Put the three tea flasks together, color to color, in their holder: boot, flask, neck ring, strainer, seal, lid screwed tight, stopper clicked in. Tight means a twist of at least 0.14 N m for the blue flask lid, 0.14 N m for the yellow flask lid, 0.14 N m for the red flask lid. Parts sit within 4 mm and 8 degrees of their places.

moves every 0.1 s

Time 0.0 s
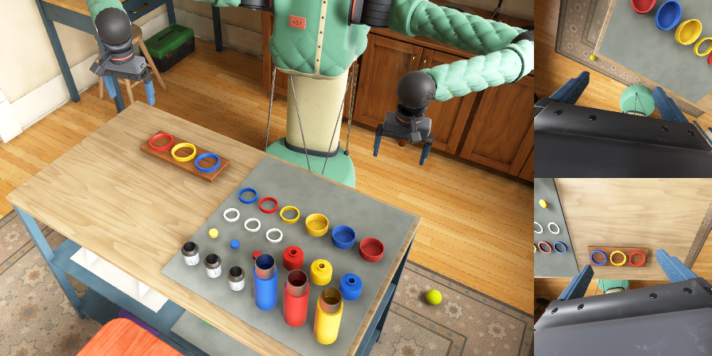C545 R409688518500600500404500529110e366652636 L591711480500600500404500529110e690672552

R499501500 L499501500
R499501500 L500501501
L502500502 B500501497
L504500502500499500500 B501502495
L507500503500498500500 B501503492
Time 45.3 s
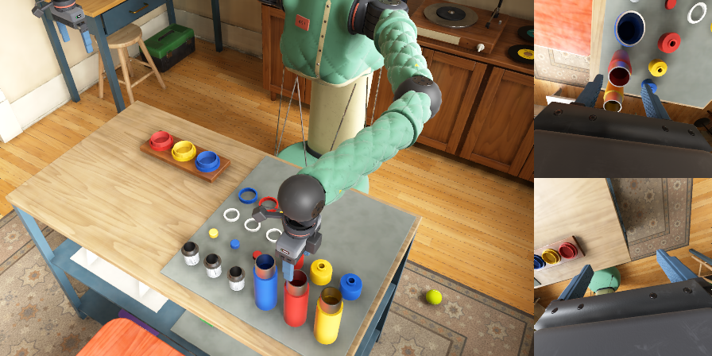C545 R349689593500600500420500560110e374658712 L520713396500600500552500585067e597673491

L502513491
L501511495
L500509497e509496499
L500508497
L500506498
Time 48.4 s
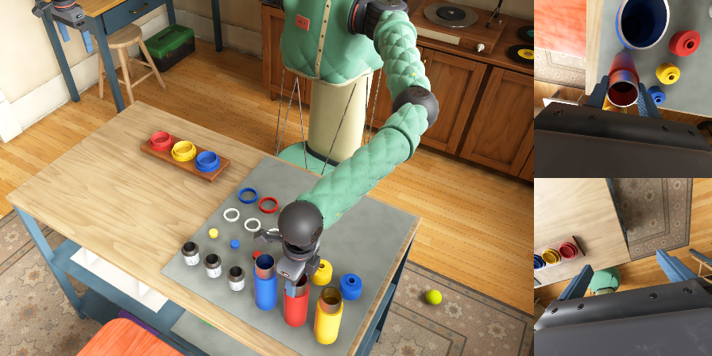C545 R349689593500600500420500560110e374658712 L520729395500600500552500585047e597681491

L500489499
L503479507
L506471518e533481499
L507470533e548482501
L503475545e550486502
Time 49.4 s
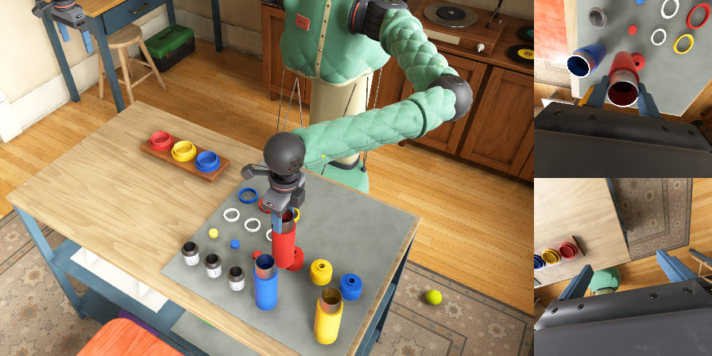C545 R349689593500600500420500560110e373658712 L511711428500600499552501585047e615673492

L462497545501500500500e492494500
L461498545e489496500
L460499544e485494500
L460500543e482493500
L460500543e480496500
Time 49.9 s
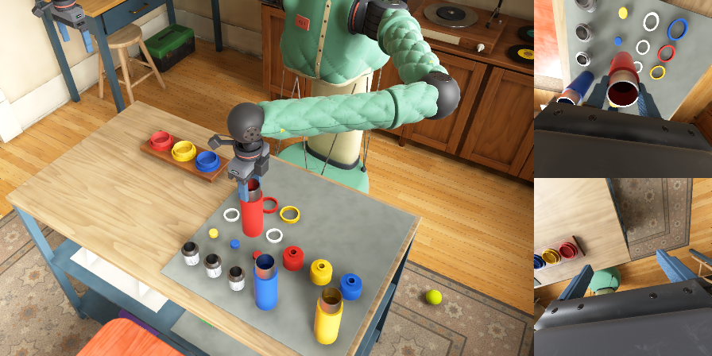C545 R349689593500600500420500560110e374658712 L490710451500600500552500585047e606671492

L461499543e480494501
L462499543e477494501
L463498543e477494502
L462498544e474493503
L463499544e474492504
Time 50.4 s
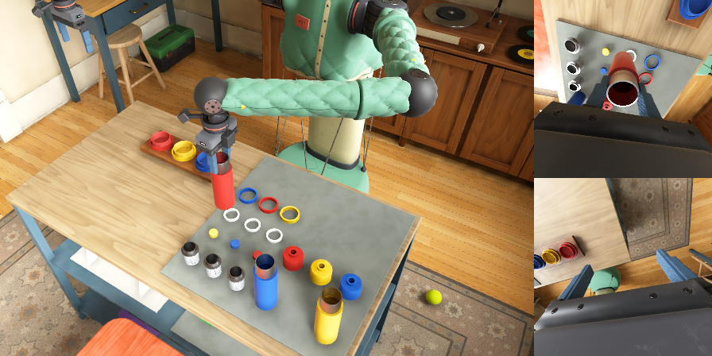C545 R349689594500600500420500560110e374658712 L470708474500600500552500585047e592669492

L463499544e472494504
L464498545e470494505
L464499545e468491507
L465500544
L465499544
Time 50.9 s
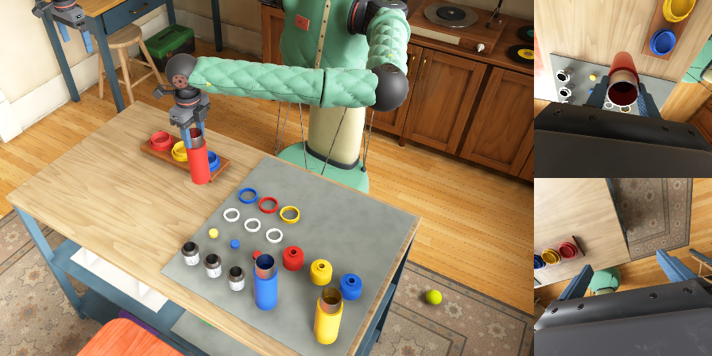C545 R349689594500600500420500560110e374658712 L451707498500600500552500585047e574667495

L466499545e466493510
L466500546e464491512
L467500546e464492513
L467501547e462493515
L466502547e461493517
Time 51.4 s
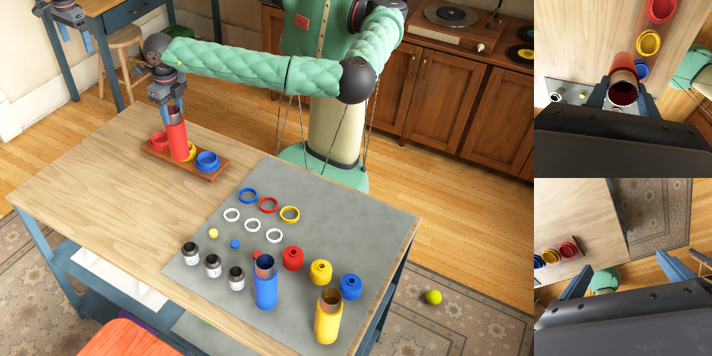C545 R349689594500600500420500560110e374657712 L432706523500600500552500585047e555665501

L468503546e462494518
L468504548e460495520
L470506546e464496520
L474508540e467498519
L478510534e472500517
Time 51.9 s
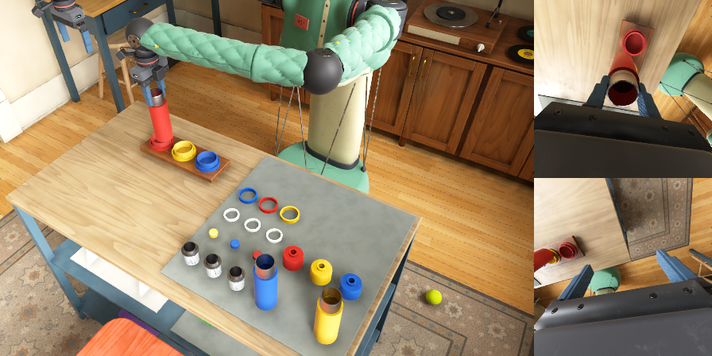C545 R348689594500600500420500560110e374657711 L416709547500600500552500585047e536665510

L483511526e478500514
L488512519e483501511
L493512511e489501507
L496512506e494502504
L498511501e497502502
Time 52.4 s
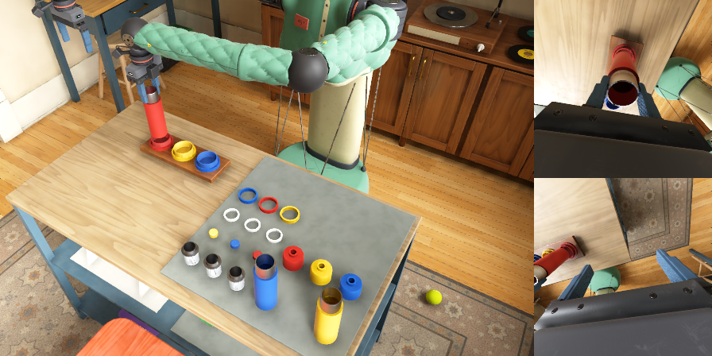C545 R349689593500600500420500560110e374657711 L410714557500600500552500585047e528667514

L499509500e497501502
L500506499e499499501
L500505499e500497501
L500504498
hold
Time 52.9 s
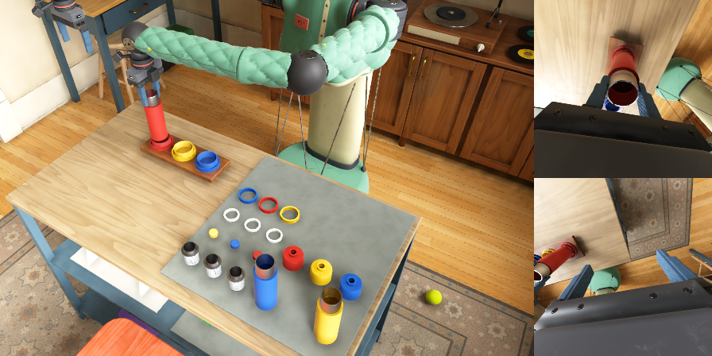C545 R349689594500600500420500560110e374657711 L410717557500600500552500585047e528669515

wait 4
L501501499
hold
hold
hold
L500502499
L501503499
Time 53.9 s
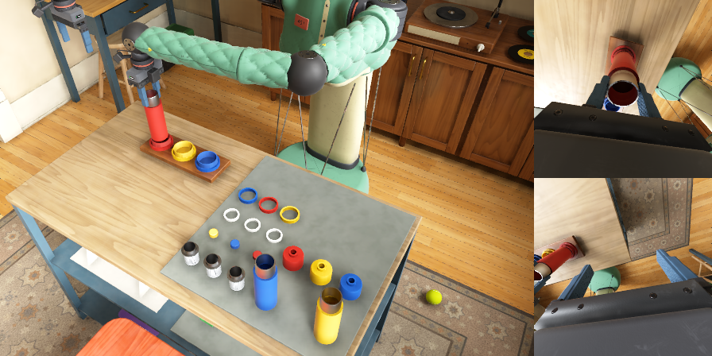C545 R349689593500600500420500560110e374657711 L410717557500600500552500585047e528669514

L501506499
L500509499
L500514499
L500517498
L500516498
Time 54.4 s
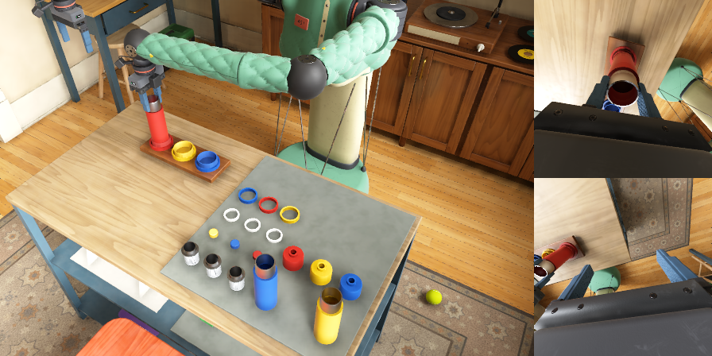C545 R349689593500600500420500560110e374657711 L410723557500600500552500585047e528672514

L500511499
L500506499
hold
hold
hold
L500501498
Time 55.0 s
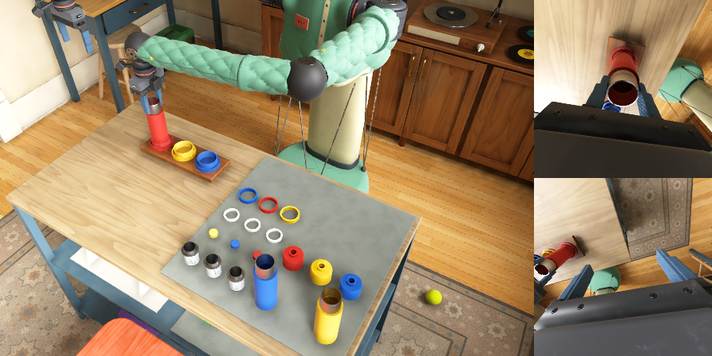C545 R349689594500600500420500560110e374657711 L410725557500600500552500585047e528673514

hold
hold
hold
L500502499500500500513
hold
hold
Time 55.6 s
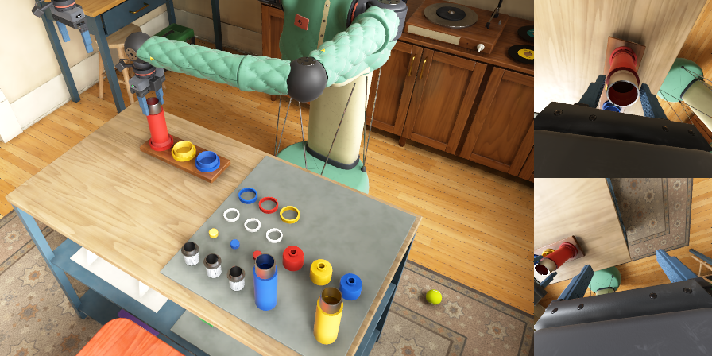C545 R349689594500600500420500560110e374657711 L410725557500600500552500585060e528673514

hold
hold
L500497499
L500492499
L501481498
L503473495500500500506
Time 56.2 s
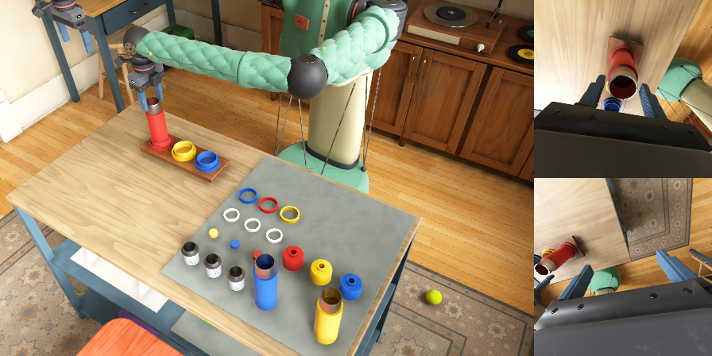C545 R349689593500600500420500560110e374657711 L410719557500600500552500585060e528671514

L510471484
L519475472e522480489
L528481460
L532487454
L532492452
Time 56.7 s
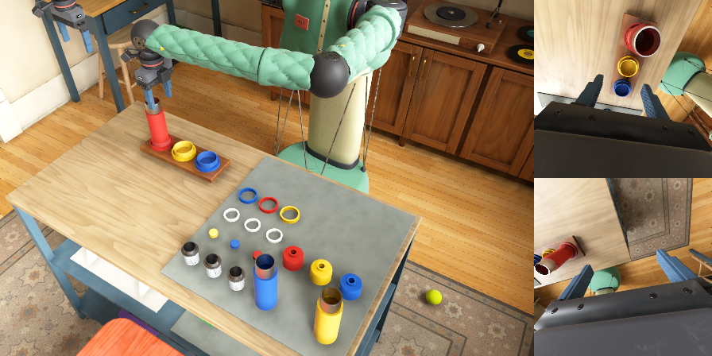C545 R349689593500600500420500560110e374657711 L422708540500600500552500585066e541666507

L532494453e537493483
L534496451e540494483
L533498453e538496485
L534500451e538497486
L533500452
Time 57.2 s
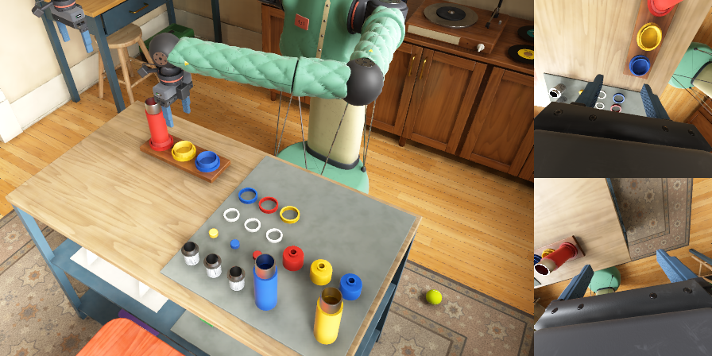C545 R349689594500600500420500560110e374657712 L440705516500600500552500585066e561666499

L533501452
L533502452
L534503451e539500491
L533504452e536497493
L533504452e535498494
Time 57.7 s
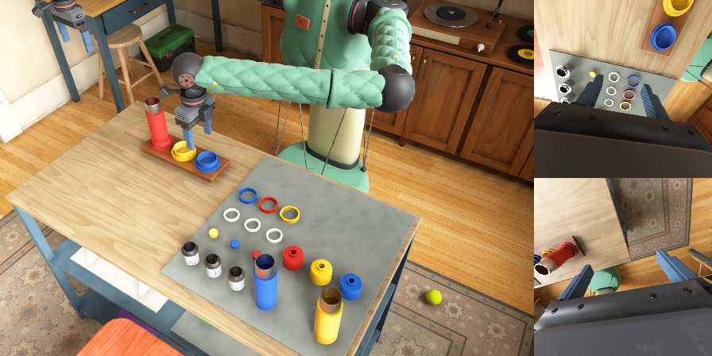C545 R349689593500600500420500560110e374657712 L456706494500600500552500585066e580668494

L534504451e536499495
L534504451
L534504451
L534502451
L534501451e529498498
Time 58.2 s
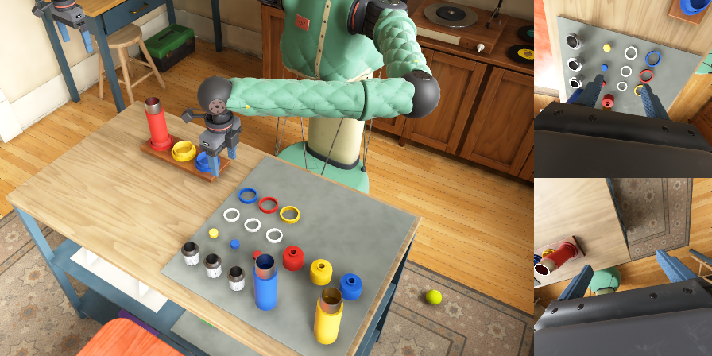C545 R349689593500600500420500560110e374658712 L476706467500600500552500585066e595670492

L533501453e527495499
L532500452e525496500
L533500452e523498500
L533499452e521498500
L533499452e521497501
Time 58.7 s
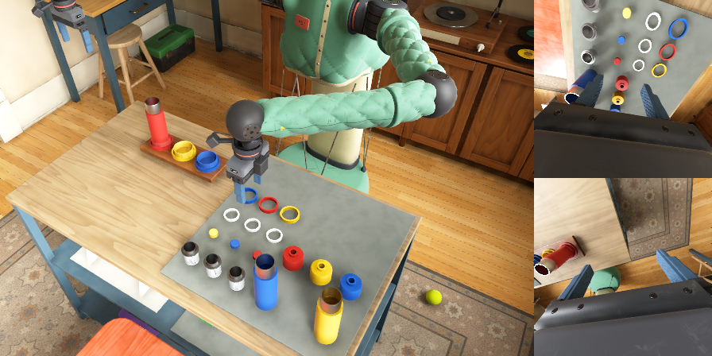C545 R349689593500600500420500560110e374658712 L494705443500600500552500585066e605670492

L533501452e519499501
L534501451e517499501
L534502451e514497501
L534503451e511496501
L533504452
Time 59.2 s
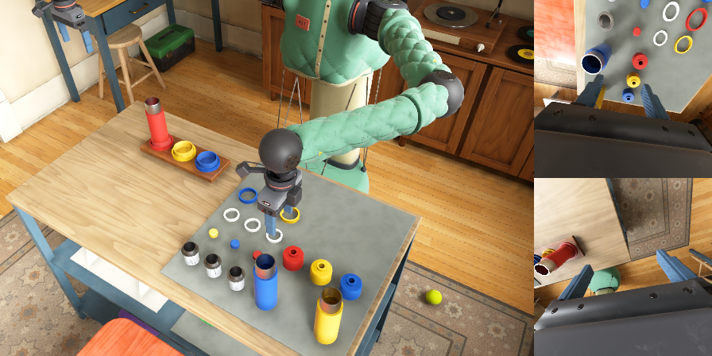C545 R349689593500600500420500560110e373658712 L512705419500600500552500585066e610670492

L533505451
L533507452
L532509452e500498501
L532511453e496498500
L529512457e492499499
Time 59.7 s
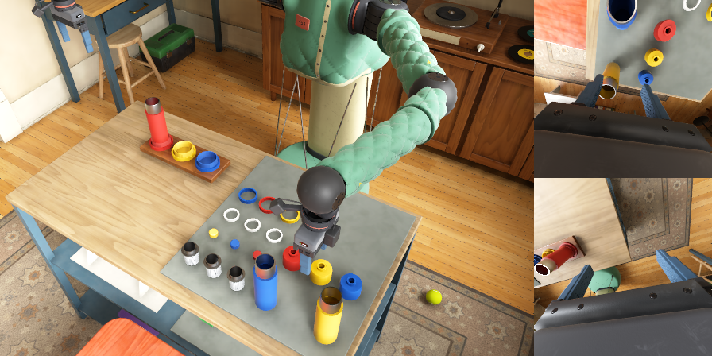C545 R349689593500600500420500560110e374658712 L530708395500600501552500585066e605671491

L523513464
L517514473
L512514479
L507513486
L504512490
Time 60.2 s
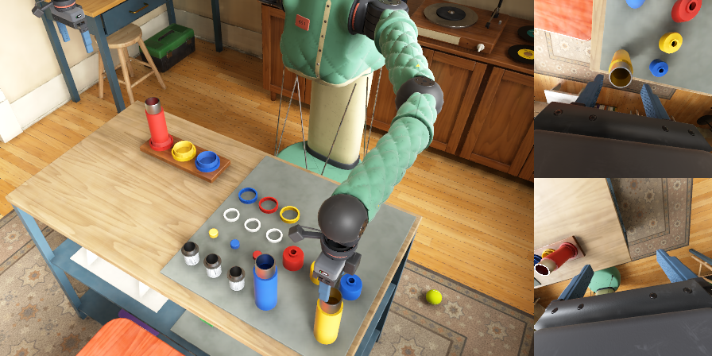C545 R349689593500600500420500560110e374658712 L538714385500600500552500585066e598673491

L503511494
L501510496
L499508497
L499507498
L499505498
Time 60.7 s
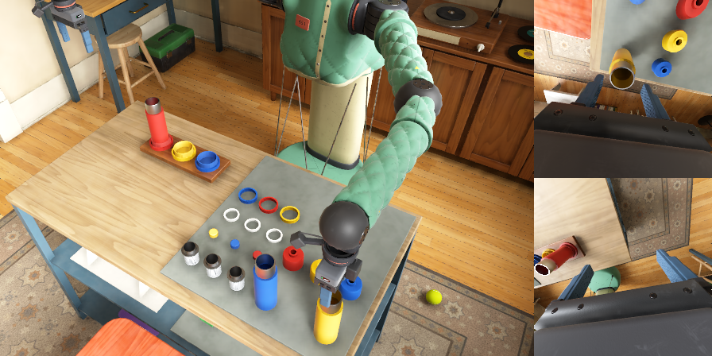C545 R349689593500600500420500560110e374658712 L538717384500600500552500585066e597675491

L499504498
L499503498
hold
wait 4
L499503497
hold
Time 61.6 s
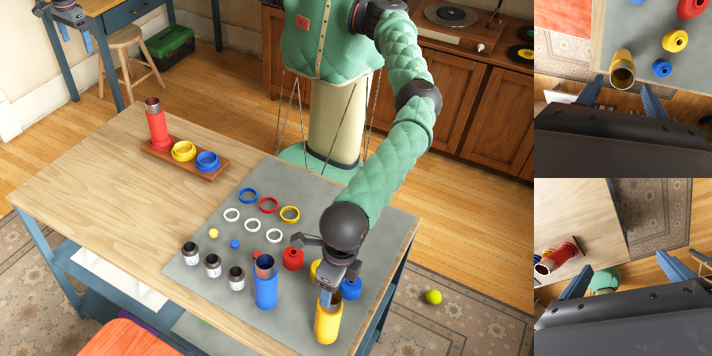C545 R349689593500600500420500560110e374658712 L538718384500600500552500585066e597676491

hold
L499502498
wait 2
L499506498
L498511498
L498520498
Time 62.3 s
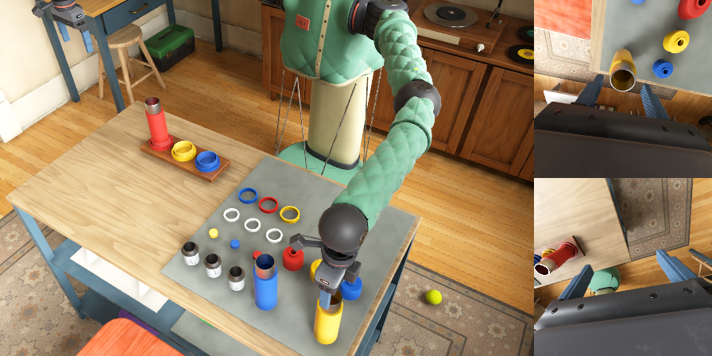C545 R349689593500600500420500560110e374658712 L538719383500600500552500585066e597677491

L499527498
L500526498e515507499
L500520498e514502499
L500510498
hold
